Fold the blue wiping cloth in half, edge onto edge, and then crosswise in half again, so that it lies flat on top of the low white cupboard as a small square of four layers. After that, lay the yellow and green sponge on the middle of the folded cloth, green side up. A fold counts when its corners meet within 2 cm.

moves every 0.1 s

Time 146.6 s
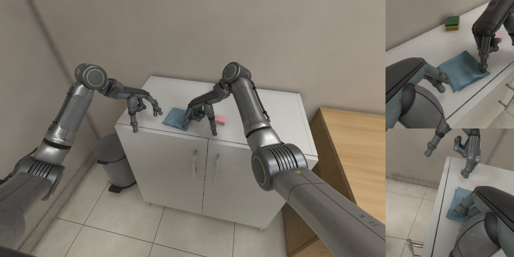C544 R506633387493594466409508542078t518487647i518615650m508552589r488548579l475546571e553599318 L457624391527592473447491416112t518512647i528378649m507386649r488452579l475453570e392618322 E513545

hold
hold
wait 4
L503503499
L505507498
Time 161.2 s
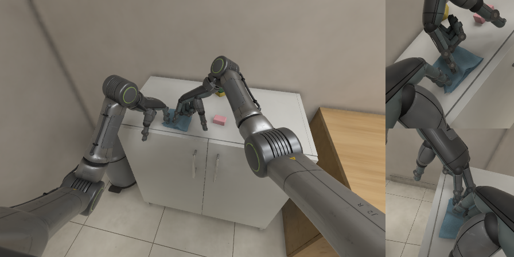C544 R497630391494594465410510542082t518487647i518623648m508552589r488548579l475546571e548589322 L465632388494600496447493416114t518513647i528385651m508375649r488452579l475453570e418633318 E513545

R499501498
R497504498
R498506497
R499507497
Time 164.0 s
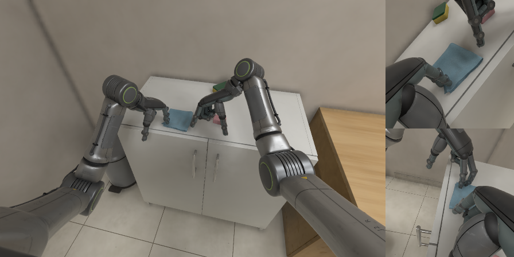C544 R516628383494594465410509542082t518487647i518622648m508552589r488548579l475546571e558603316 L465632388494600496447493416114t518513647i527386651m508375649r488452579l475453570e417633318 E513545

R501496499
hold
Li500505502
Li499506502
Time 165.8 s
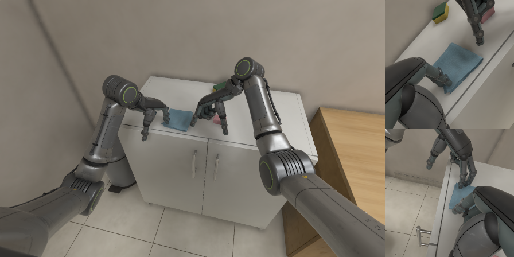C544 R516627383494594465410510542082t518487647i518622648m508552589r488548579l475546571e559602317 L464632388494600496447493416114t518513647i527385651m508375649r488452579l475453570e417633318 E513545

hold
hold
Li500501500
Li500500499
Li500499499
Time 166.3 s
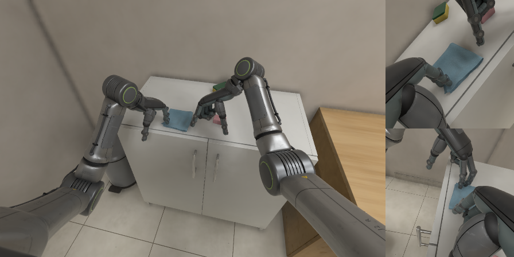C544 R516627383494594465410510542082t518487647i518622648m508552589r488548579l475546571e559602317 L464632388494600496447493416114t518513647i528385650m508375649r488452579l475453570e417633318 E513545

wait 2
Li499501501
Li499502501
Li499503501m499500500
hold
Li500502500
Li500501500
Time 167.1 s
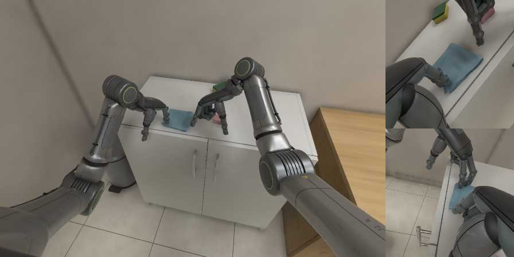C544 R516627383494594465410510542082t518487647i518622648m508552589r488548579l475546571e558602317 L464632388494600496447493416114t518513647i527386651m507375649r488452579l475453570e417633318 E513545

Lm501500500
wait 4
Li500502500
hold
Li500503501
hold
Li499505501
Li499503501
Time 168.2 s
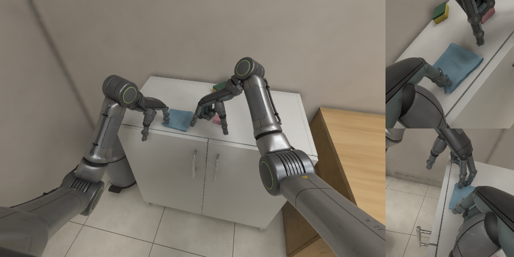C544 R516627383494594465410510542082t518487647i518622648m508552589r488548579l475546571e558602317 L464632388494600496447493416114t518513647i527386651m508375649r488452579l475453570e417633318 E513545

hold
hold
Li500502500
Li500501500
Li500500499
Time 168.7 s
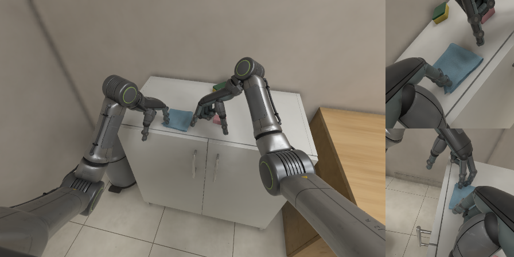C544 R516627383494594465410510542082t518487647i518622648m508552589r488548579l475546571e558602317 L464632388494600496447493416114t518513647i527386651m508375649r488452579l475453570e417633318 E513545

Li500499500
Li500499500
hold
hold
R497501500
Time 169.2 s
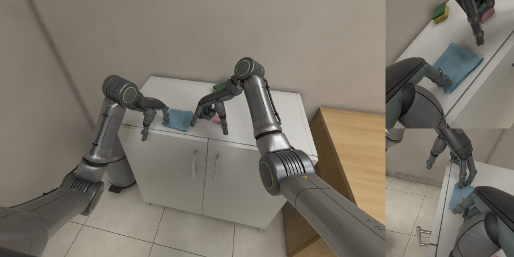C545 R515628383494594465409510541082t518487647i518622648m508552589r488548579l475546571e559604317 L464634387494600496447493415114t518513647i527385651m508375649r488452579l475453570e418634317 E513545

R492502501
R486505501500500501500
R483508502 Li500499499
R485511501 Li500498499
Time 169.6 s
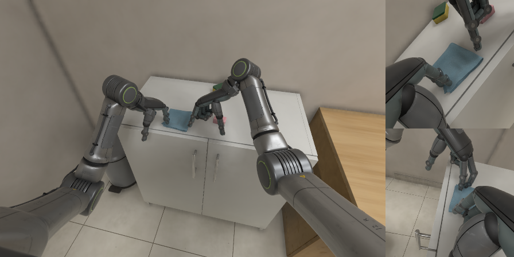C545 R512630383494593465409509541082t518487647i518622648m508552589r488548579l475546571e557603317 L464634387494600496447493415114t518513647i528385651m508375649r488452579l475453570e418634317 E513545

R490512501
R496511499 Li500501501
R499508499 Li500502501
Li500501500
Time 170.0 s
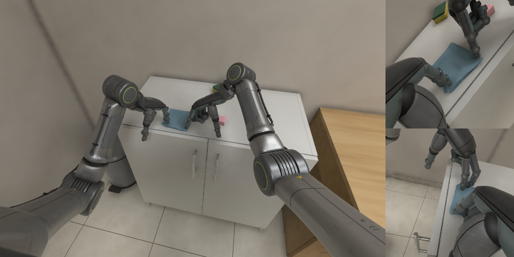C545 R509634383493593465409509541082t518487647i518622648m508552589r488548579l475546571e555604316 L464634387494600496447493415114t518513647i527385651m508375649r488452579l475453570e418634317 E513545

hold
R501498499
R501494499i500502499 Li500502501
R502486501500501500500 Li500503501
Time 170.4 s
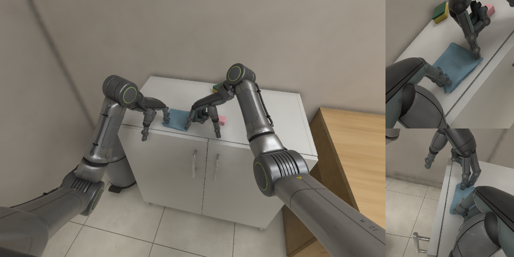C544 R510632384493593465410509542082t518487647i518622648m508552589r488548579l475546571e555602316 L464632388494600496447493416114t518513647i528385650m508375649r488452579l475453570e418633318 E513545

R502477504500503500500 Li500502500
R501475509499507498500i500504499 Li500501500
R500478513498512497500
R499484517497517496500 Li500503501
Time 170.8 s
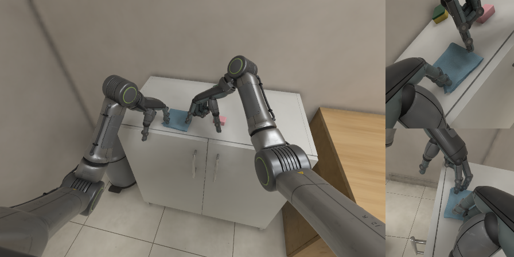C544 R510626386492593465411510545081t518487647i518621649m508552589r488548579l475546571e555599318 L464632388494600496447493416114t518513647i528385650m508375649r488452579l475453570e418633318 E513545

R498490519496520495500
R498492521495521494500
R498493521495522494500
R498493521496522494500
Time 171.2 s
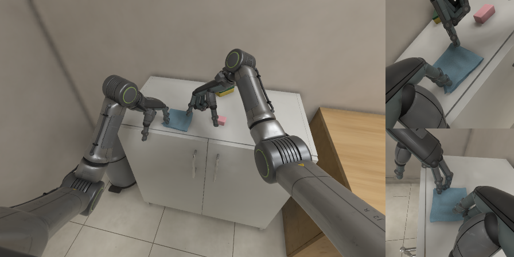C544 R509623393489592461426518564082t518487647i518623648m508552589r488548579l475546571e554593321 L464632388494600496447493416114t518513647i528386651m508375649r488452579l475453570e418633318 E513545

R498494520497522494500
R498500517497518495500 L500502498
R499507512498513497500
R500514507499508498500
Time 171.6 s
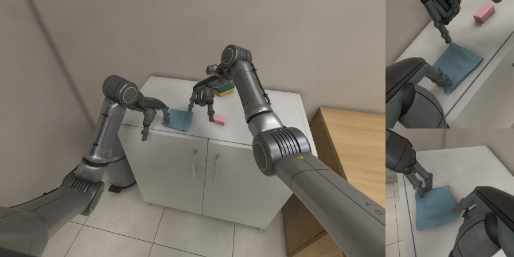C544 R508623399486591460441525577082t518487647i518623648m508552589r488548579l475546571e553589323 L464632388494600496447493416114t518513647i528385651m508375649r488452579l475453570e418633318 E513545

R500517503
R501517500 Li499502500
R500514499
R501510499
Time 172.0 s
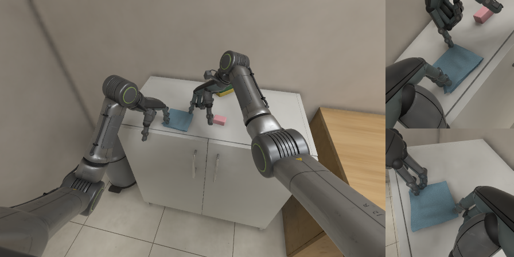C544 R508628400486591460444526579082t518487647i518623648m508552589r488548579l475546571e552590322 L465632388494600496447493416114t518513647i527385650m508375649r488452579l475453570e418633318 E513545

R500506499 Li500504501
hold
R501501498 Li500505501
R501500498 Li500504501
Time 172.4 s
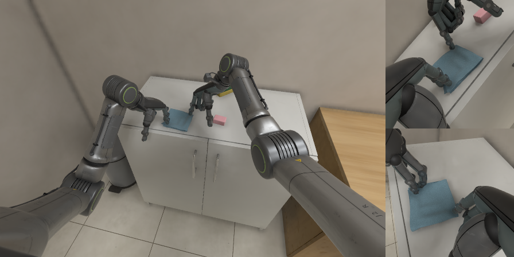C544 R508630400486591460444526579082t518487647i518623648m508552589r488548579l475546571e552591322 L465632388494600496447493416114t518513647i527385651m508375649r488452579l475453570e418633318 E513545

Lm500501500
R501496498 L499501499
R501491498 L499500499
R501480497 L498496499
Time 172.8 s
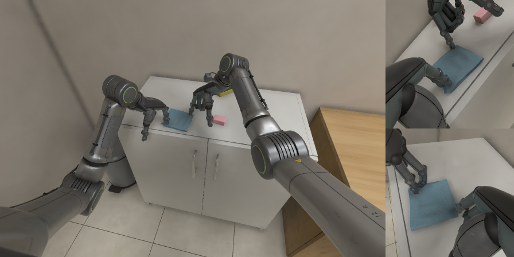C544 R508629400486591460444526579082t518487647i518623648m508552589r488548579l475546571e552591322 L464632388494600496447493416114t518513647i527386651m508376649r488452579l475453570e418632318 E513545

R503470495 L497492500
R507462488 L495484501
R513459479 L493476502i500501500m500499500
R519458471 L491469503i501491498
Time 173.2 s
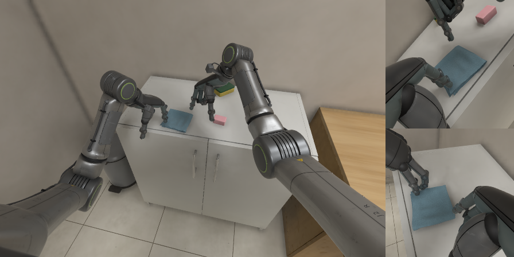C544 R510619397486591461445525579082t518487647i518623648m508552589r488548579l475546571e553591321 L463629388493600495447492416113t518513647i527389651m508376649r488452579l475453570e416630321 E513545

R523459465 L490465503i501488497
R523463466 L490466504i501490497
R520470470 L491469503i500495499
R514479479 L493477502
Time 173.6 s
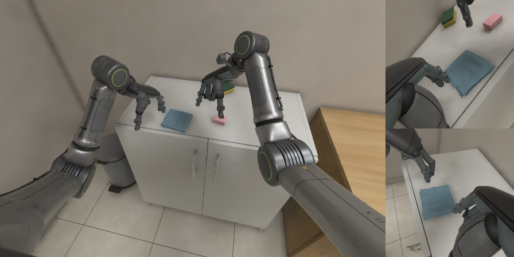C544 R516607387485591462445525580082t518487647i518623648m508552589r488548579l475546571e557597319 L460619390493600495447492416114t518513647i528376648m508375649r488452579l475453570e411622327 E513545

hold
hold
R502498497
hold
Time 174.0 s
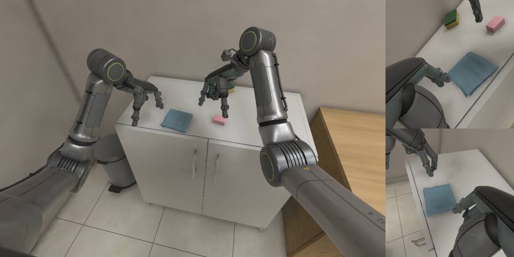C544 R518605385486591461445525579082t518487647i518623648m508552589r488548579l475546571e559597319 L459616390493600495447492416114t518513647i528376649m508375649r488452579l475453570e409620329 E513545

hold
R498503498500497501500 L501501498500499498500
R495508498501494502500 L501504496499497495500
R491517498503488503500 L501510494498494491500
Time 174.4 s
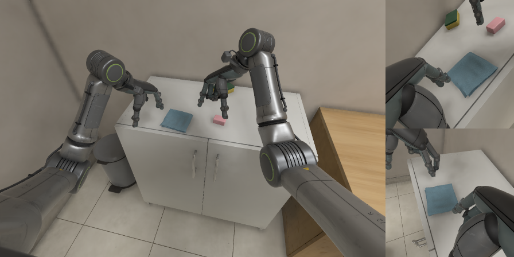C544 R517606384486591460441525577082t518487647i518623648m508552589r488548579l475546571e558597319 L459617390496600494448493415114t518513647i528376649m508375649r488452579l475453570e408620328 E513545

R487524498504483505500 L500515492497491487500
R485529497505479506500 L500518491496489483500
R484531497505477506500 L500520490495488481500
R483532497505477506500 L501521489495488481500
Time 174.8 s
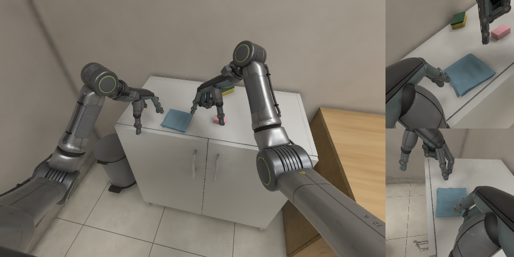C544 R513615384490592462424518563082t518487647i518623648m508552589r488548579l475546571e556599318 L460622387514599490457497410114t518513647i528376649m508375649r488452579l475453570e401624322 E513545

R484533497505477506500 L501521489495488481500
R485533497505480506500 L501521490496490483500
R488532498504483505500 L501520492497491486500
R492529498503489504500 L502517494
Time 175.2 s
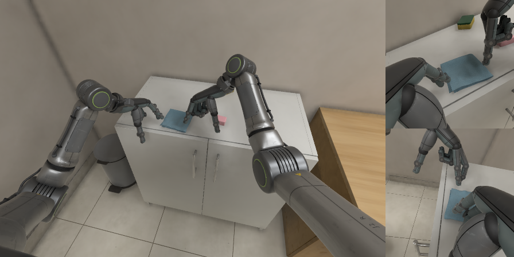C544 R508626384493593464412511545082t518487647i518623648m508552589r488548579l475546571e554600317 L461629384532594488467499406114t518513647i528376649m508375649r488452579l475453570e394628312 E513545

R495525499502494502500 L502515495499497495500
R498518498 L503512497
R500512499 L502508498
L503505498
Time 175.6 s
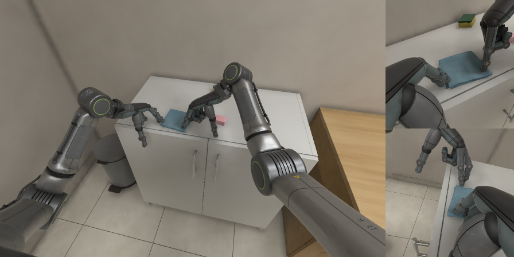C544 R507632384493593465410509542082t518487647i518623648m508552589r488548579l475546571e553602316 L461633384535593488468499405114t518513647i528376649m508375649r488452579l475453570e394631308 E513545

L503502497
L505500497
L506500496500500500500m500501500
L507500496
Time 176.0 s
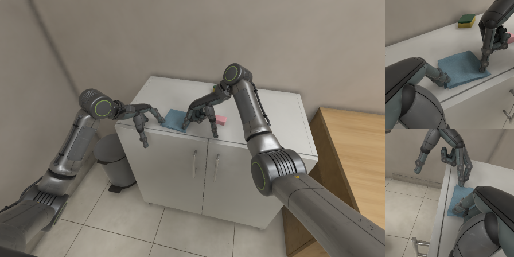C544 R507632384493593465410509543082t518487647i518623648m508552589r488548579l475546571e553602316 L463633383535593489469500405114t518513647i528376649m508374649r488452579l475453570e395632307 E513545

L507500496
R500500498 L506500496m500502501
L505499497
hold
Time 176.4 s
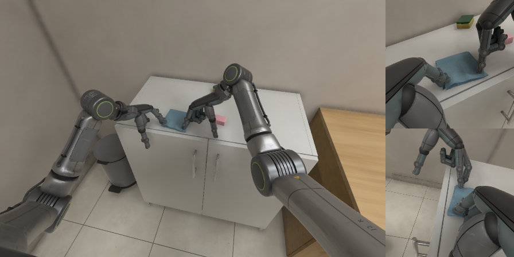C544 R507633384493594465410509543083t518487647i518624648m508552589r488548579l475546571e553602316 L464633383535593489469501405114t518513647i528376649m508375649r488452579l475453570e397633307 E513545

L503500498m499502501
hold
Ri500502499
R501499499
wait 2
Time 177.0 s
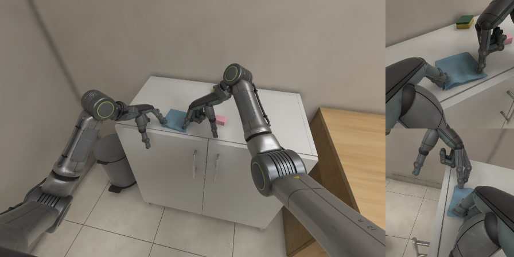C544 R507632384493594465410509543082t518487647i518622648m508552589r488548579l475546571e553602316 L465633383535593489469501405114t518513647i528376649m507375649r488452579l475453570e398633307 E513545

Lm501502500
hold
Ri500504498 L501500499
hold
Ri499505498 Lm500501501
hold
Ri499505498
hold
hold
Ri500504498
hold
hold
Lm499501500
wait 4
Ri500505497
Ri500506497
Ri500507497 Lm500500501
hold
Ri500507497
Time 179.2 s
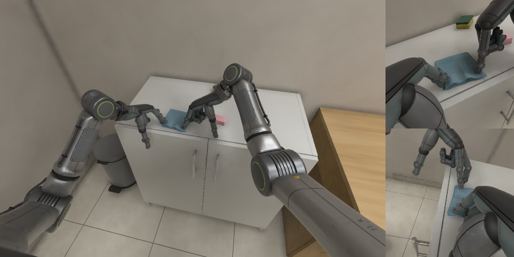C544 R507633384493593465410509543083t518487647i518625647m508552589r488548579l475546571e553602316 L465633383535593489469501405114t518513647i528376649m508376650r488452579l475453570e398633307 E513545

hold
hold
Ri500506497 L502500498500500504500
L504500498502500509500m500500499
L505500497503500513500
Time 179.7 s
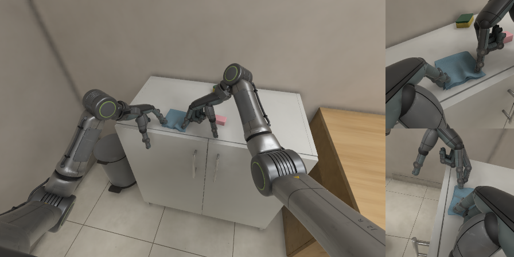C544 R507633384493593465410509543084t518487647i518626647m508552589r488548579l475546571e553602316 L465633382531595491469501405114t518513647i528376649m508375649r488452579l475453570e399634308 E513545

L506500497504500517500
L506500497505500518500m499500500
Ri499505497 L507499497506500519500
L506499497506500519500m499500501
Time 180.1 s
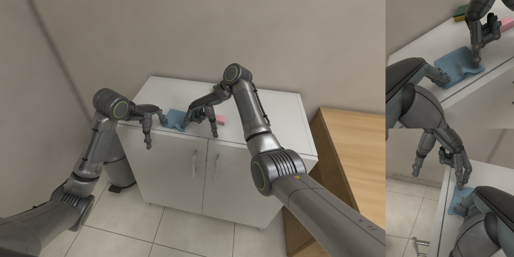C544 R507633384493593465410509543084t518487647i518627647m508552589r488548579l475546571e553602316 L466634382513599497469501405114t518513647i528376649m507375649r488452579l475453570e411637309 E513545

L505499497505500518500
L504500498504500516500
L503500498503500512500m500501500
R501496498 L502500498502500508500
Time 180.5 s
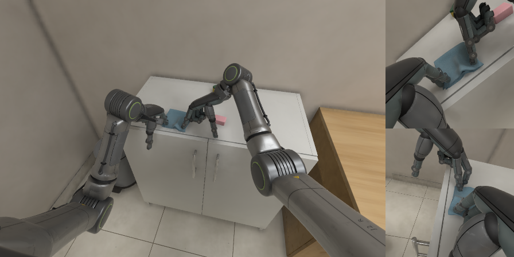C544 R507633384493593465410509543084t518487647i518627647m508552589r488548579l475546571e553602316 L466634382497600501469501405114t518513647i528376648m507375649r488452579l475453570e425640309 E513545

R500492499
R497488500i500504498
R492486502i501499500
R482488506i501498501
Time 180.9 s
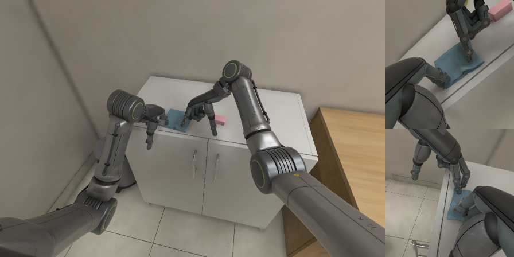C544 R506630385493593465410509543083t518487647i518624648m508552589r488548579l475546571e552600317 L466634382495600502469501405114t518513647i528375648m507376649r488452579l475453570e427641309 E513545

R473492510
R471498511
R473502510
R481506507
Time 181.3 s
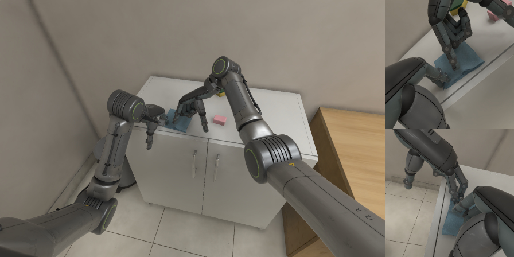C544 R497629388493593465410510542083t518487647i518624648m508552589r488548579l475546571e548593320 L466634382495600502469501405114t518513647i528375648m507376649r488452579l475453570e428641309 E513545

R490509503 Li500501500
R499509500
R505507497
R510504495
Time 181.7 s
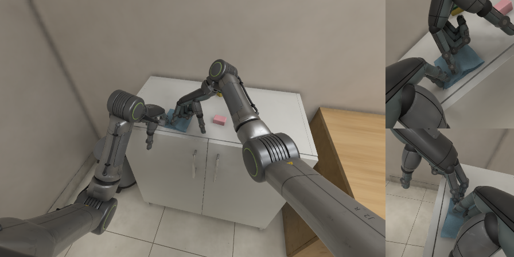C544 R496632389493593465410509542083t518487647i518624648m508552589r488548579l475546571e547592320 L466634382495600502469501405114t518513647i528375648m507376649r488452579l475453570e428641309 E513545

R514501493
R515500493 Lm501499500
R516500492 Li500502501
R516499492
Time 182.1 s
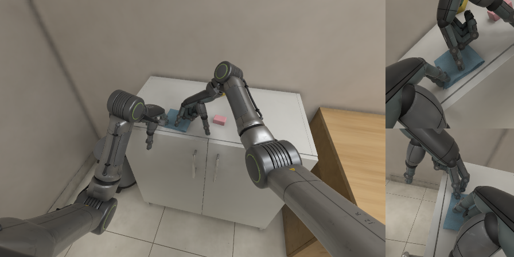C544 R500632387493594465410509543083t518487647i518625648m508552589r488548579l475546571e549596319 L466634382495600502469501405114t518513647i528375648m508375649r488452579l475453570e428641309 E513545

R516499492
R516499493
R516499493 Li500502500
R516499493
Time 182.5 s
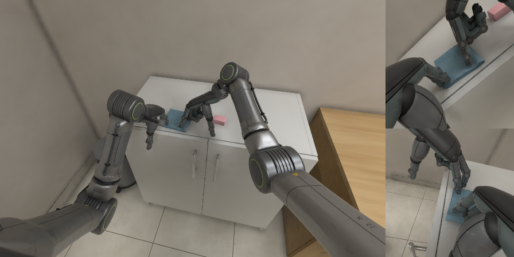C544 R504632386493594466410509543083t518487647i518625648m508552589r488548579l475546571e552600317 L466634382495600502469501405114t518513647i528376648m508375649r488452579l475453570e428641309 E513545

R516499493
R513500494 Lm499500500
R510501495i499498501 Li500503501
R507501496 Li500505501
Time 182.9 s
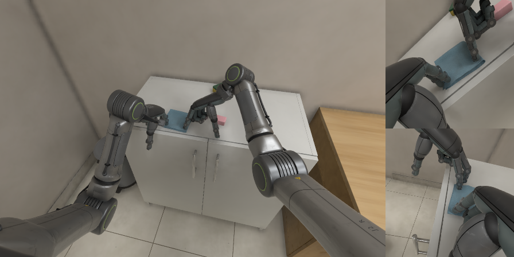C544 R509633384493594465410509543083t518487647i518624648m508552589r488548579l475546571e554603316 L466634382495600502469501405114t518513647i528376648m507375649r488452579l475453570e428641309 E513545

R504500497 Li500507502m500501500
Li499507502
Li499508502
R502499499 L501500500i499508502
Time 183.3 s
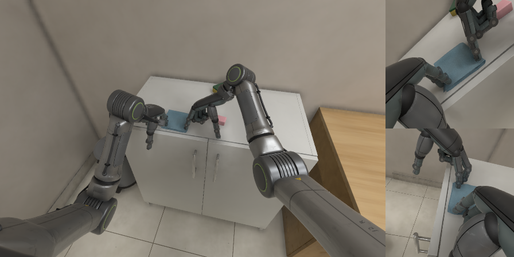C544 R509633384493593465410509543083t518487647i518624648m508552589r488548579l475546571e554603316 L466634382495600503469501405114t518513647i528382650m507376649r488452579l475453570e428641309 E513545

R502499500i501500500 L501500501i499508502
R502499502 L502500503i499507502
R503499504 L503501504
R503499506 L503501506
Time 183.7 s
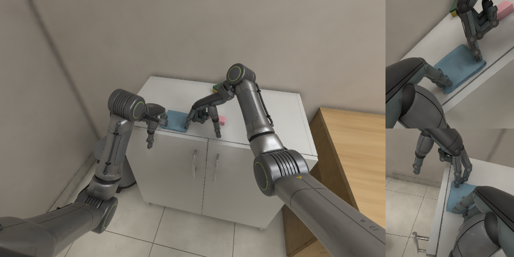C544 R510633385493593465410509543083t518487647i519624648m508552589r488548579l475546571e555602316 L466633383495600503469501405113t518513647i527388651m507376649r488452579l475453570e428641309 E513545

R504499506i499500500 L503501506
R504499505 L503501505i500501500
R503498504 L503501504i501498499
R502494502 L502498502i501496499
